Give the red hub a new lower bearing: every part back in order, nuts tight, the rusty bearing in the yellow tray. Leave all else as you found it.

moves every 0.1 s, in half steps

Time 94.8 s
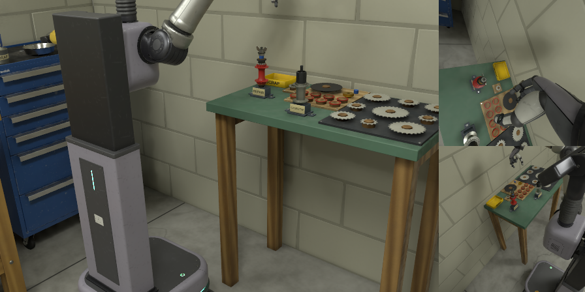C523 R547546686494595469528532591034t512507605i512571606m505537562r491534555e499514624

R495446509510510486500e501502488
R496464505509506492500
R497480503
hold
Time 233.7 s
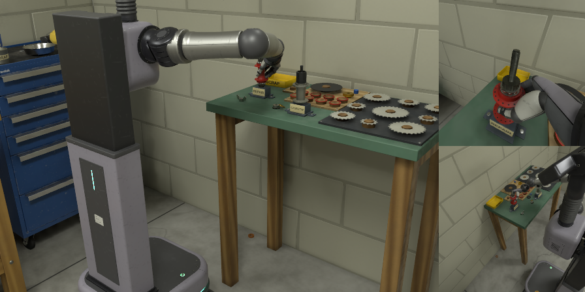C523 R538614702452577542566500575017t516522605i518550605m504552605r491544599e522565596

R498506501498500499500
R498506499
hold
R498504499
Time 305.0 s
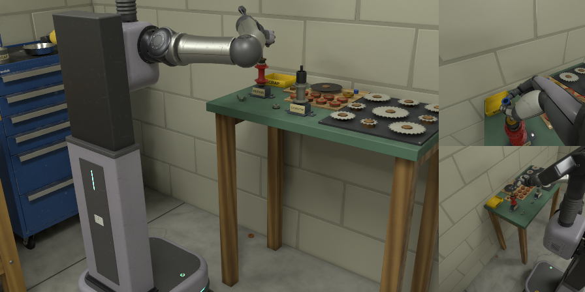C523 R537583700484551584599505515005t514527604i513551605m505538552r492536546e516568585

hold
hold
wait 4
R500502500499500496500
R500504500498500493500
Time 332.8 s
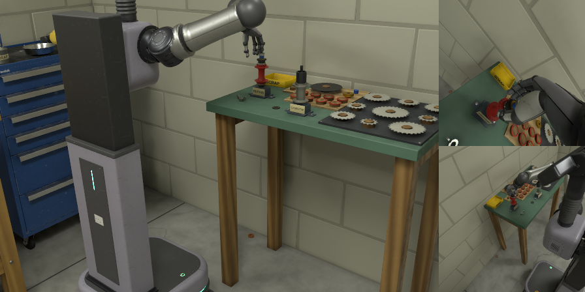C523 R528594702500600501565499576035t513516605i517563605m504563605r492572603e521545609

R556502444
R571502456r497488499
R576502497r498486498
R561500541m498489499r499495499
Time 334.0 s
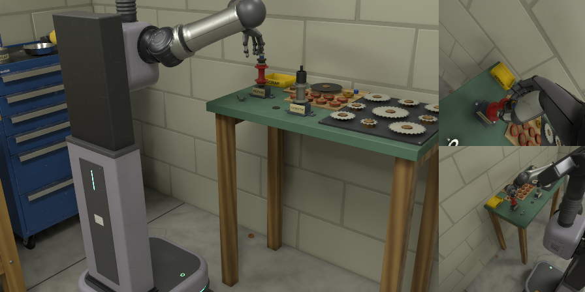C523 R528594702500600501565499576035t514516604i518563606m503563605r492572603e521545609

R526502460r499494499
Rr497488499
Rr497484499
Rr499482498
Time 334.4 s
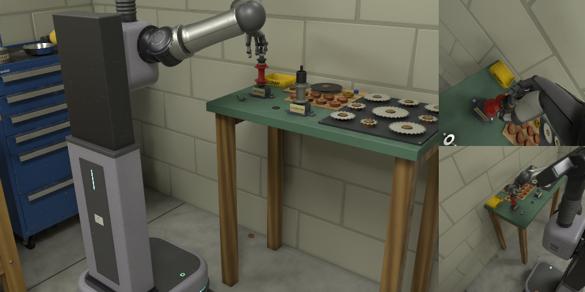C523 R530594700500600501564499577037t513516604i518563606m507566606r489576603e521548605

Rm496496500r499480497
Rr500477497
R508502481m495495499r500476496
Rm495495499r502475495
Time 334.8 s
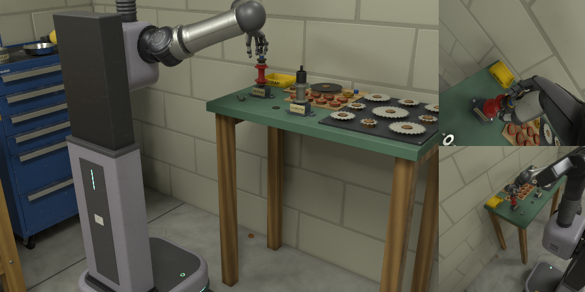C523 R530594700500600501563499577037t513515604i518563606m506566606r488574603e521548604

Rm495495499r502473495
Rm495494499r503472494
Rr503471493
Rm495494499r503470492
Rm494494499r503469491
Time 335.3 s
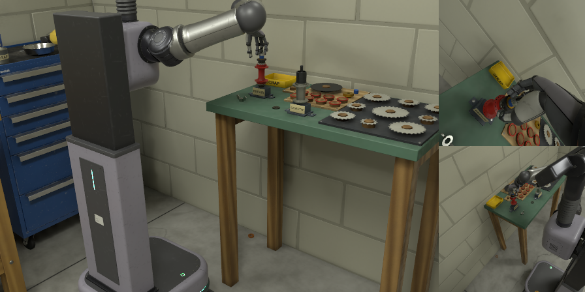C523 R530594700500600501563499578036t513515604i518563606m506564606r488571603e521548604

Rm494494498r503468491
R512502472r503467490
R535502460r503466489
R555500441r504466488
R558498417m495488498
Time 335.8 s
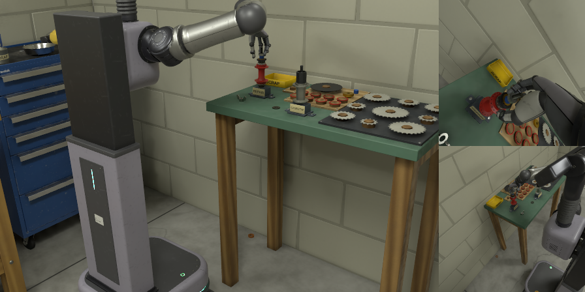C523 R534594697500600500564500577041t513515604i520571606m500567606r490544595e521550601

R548496416i497492499m499489497r500508503
R527496445i498489499m502501500r498522510
Ri500497499m503505501r499522509
R502498499498500499500i500500501m503505502r499514504
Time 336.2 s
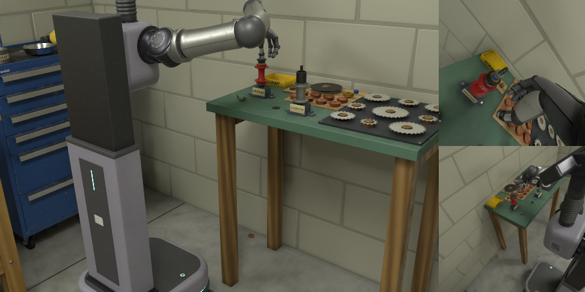C523 R541593686500600500566500576033t513515604i518562605m501561604r490556601e519556593

R500500500i500501500r499507501
hold
Rm501500500
R498498501t500499501i500503501m501499499
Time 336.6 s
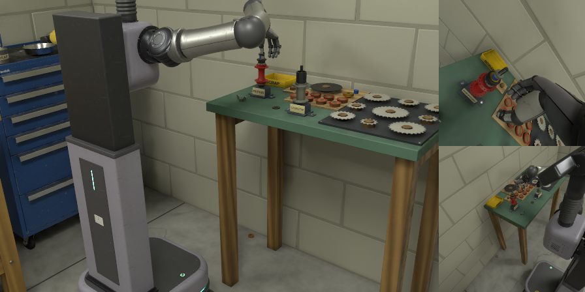C523 R541594686500600500565500576035t513515604i518563605m503563605r489563602e519557593

Rt500492501i499510502m501488493r501494498
Rt500483501i497519501m501476478r501481487
Rt500478499i496521498m501476468r502471467
Rt500481498i496516497m501487469r502478460
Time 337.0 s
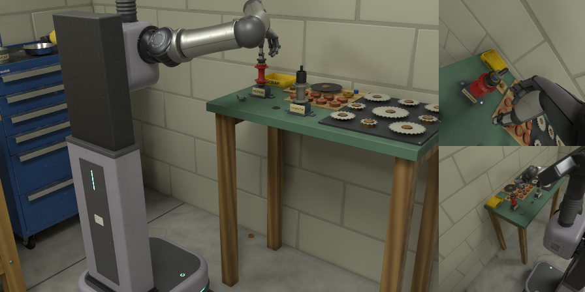C523 R541593686500600500565500576048t513500606i515581606m504541585r490544588e519556594

Rm501497480r501490468
Rm500499491
Rm500499494r500500494
hold
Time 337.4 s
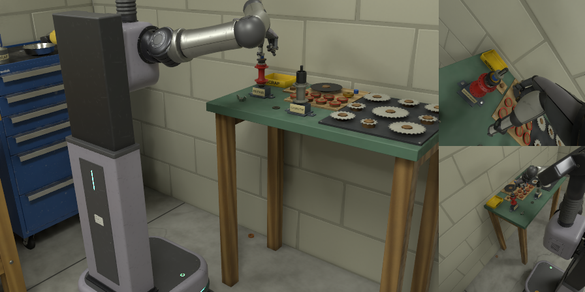C523 R541593686500600500565500576060t513490603i513588604m505537565r491534557e519556594

R498500499t500505501i500497501
R497520474t500510499i500491498
R497548441t500514494i500488494
R498572416t500513488i500488489
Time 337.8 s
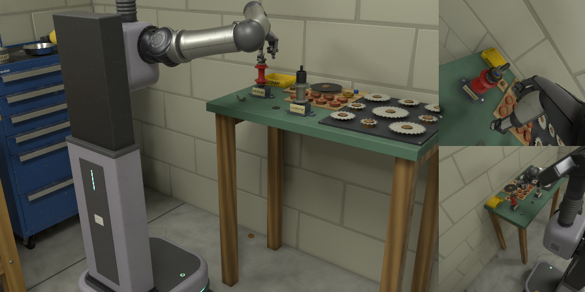C523 R541595684500600500565500576050t513497604i513581605m505537562r491534556e518561590

R502586407t500511488i500490488
R510592417t500509493i500492494
R517594430t500506499i501494499m500500499r500500499e445588446
R524596440t500498499i500501498m501500500e449566460
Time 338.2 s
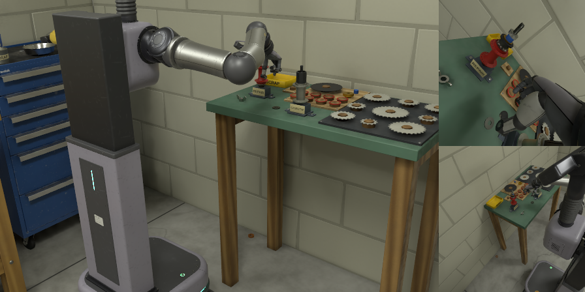C523 R542612668500600500565500576028t513512592i513567593m505537562r491534556e510581578

R530596448t500502498i500499498
R525572464t500501498m500500501
R514540481t500503499i500498500r500500501
R504514495t501505499i501494499m499500500r501500500
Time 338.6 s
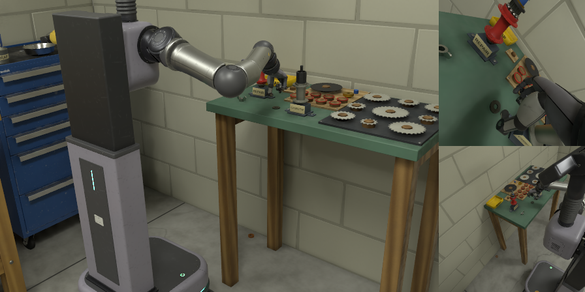C523 R547625661500600500565500576026t513513591i513566591m505537562r491534555e504587574

Rt501515496i502485495m500500497r500500498
Rt500499500i500501500m501500500r500500501
Rt499496500i499505501m500500501r500500501
Rt500492502
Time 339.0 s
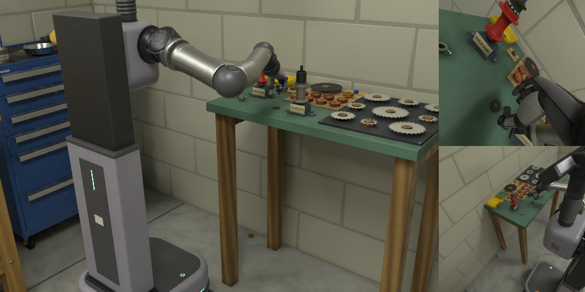C523 R547625661500600500565500576020t513517590i514562591m506537562r492534555e504587574

hold
hold
hold
R499532502
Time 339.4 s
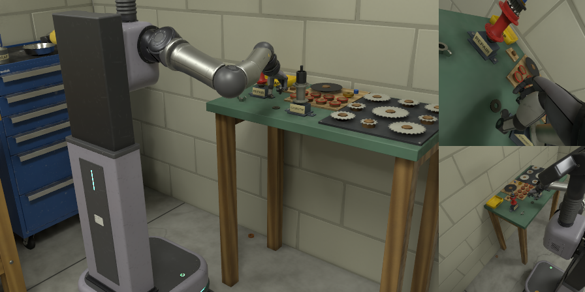C523 R547625661500600500565500576025t514514591i513565591m505537563r492534556e504587574

R499560502
R500568500
R498554499
R498532501
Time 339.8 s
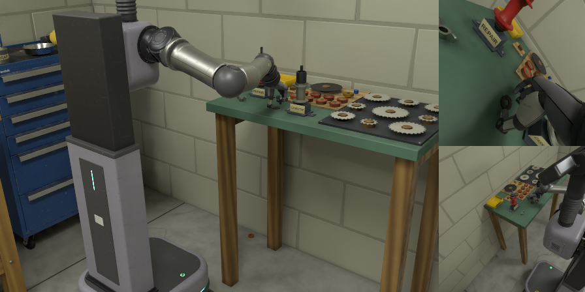C523 R547635661500600500565500576025t514514591i513565591m505537563r492534556e504587573

R498518501
hold
hold
hold
R499504502t500505500i500495501
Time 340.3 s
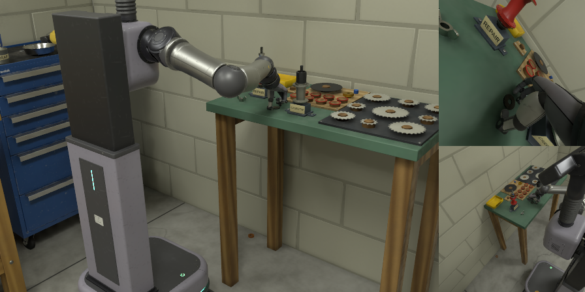C523 R547637661500600500565500576025t514514591i513565591m505537563r492534556e504587574

hold
hold
Ri500495500
Ri500495500
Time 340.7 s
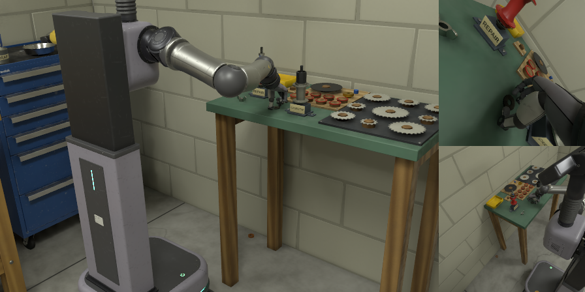C523 R547637661500600500565499576018t514518591i514560591m505537563r492534556e504587574

Rt500498500i501495500
Rt500496500i501495501
Ri501496501
Ri500496500
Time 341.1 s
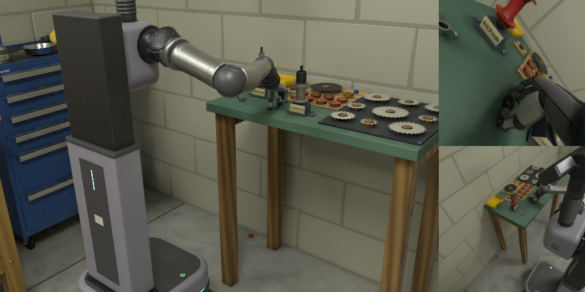C523 R547637661500600500565499576018t514516590i515555591m505537563r492534556e504587574

Ri500495500
hold
Ri500500501
Rt500503500i500499500m500500499r500500499
Rt500505499i500498499m500500497r500500497
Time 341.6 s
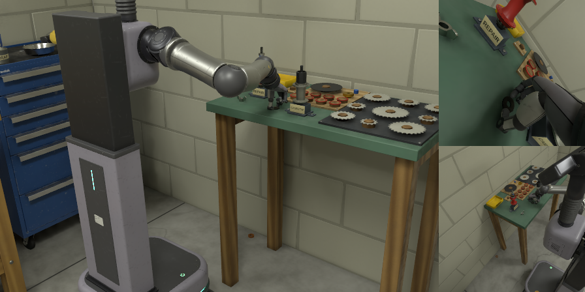C523 R547637661500600500565500576017t513515590i515553591m505537563r492534556e504587574

R498498499
R498492499i501496499m500500497
R500474500t500504499i501494498m500500497r500500498
R499450502r500500498
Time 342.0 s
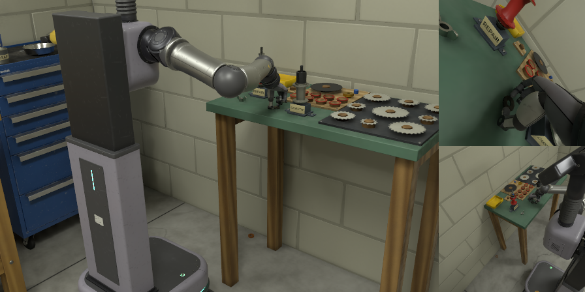C523 R547635661500600500565500576015t514518591i515554592m505537559r492534553e504587573

R496422505
R495400509m500500497r500500498
R496384513500500500500
R495376515r500500498
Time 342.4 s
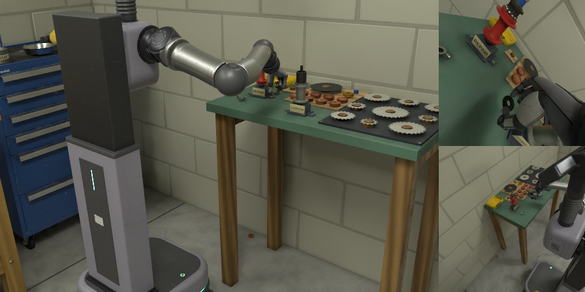C523 R547623661500600500565500576015t514518592i515555592m505537556r492534551e505585574

R495372515m500500498r500500498
R493370517
R493372523
R490378533m500501499r500501499
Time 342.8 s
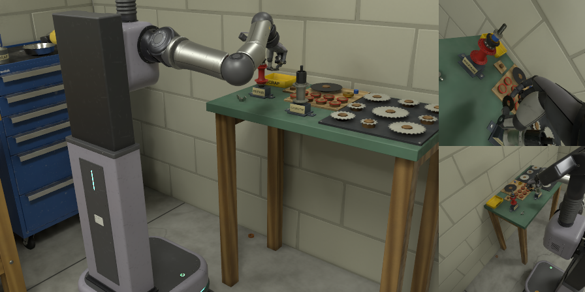C523 R546602664500600500565500576015t514518592i515555592m505537554r492534548e510578578

R486394554
R480418582
R473446605
R469470618r499501499
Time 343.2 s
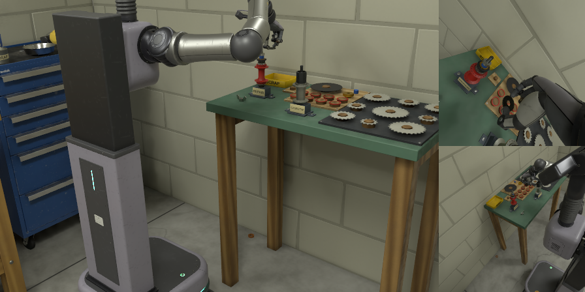C523 R544585674500600500565500576016t514518592i515555592m505538553r492535548e517563588

R468486622
R469496620
R474510603
R480526573
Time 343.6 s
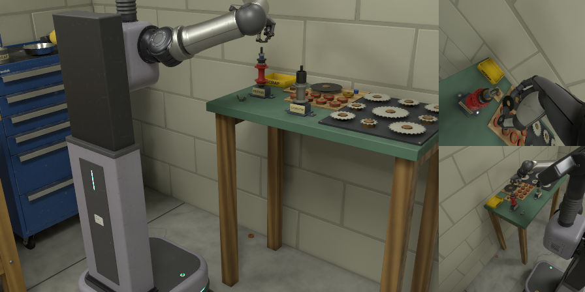C523 R539583696500600499566501576016t514518592i515555592m505538553r491536547e521548603

R487530544
R492522519
R496510507
hold
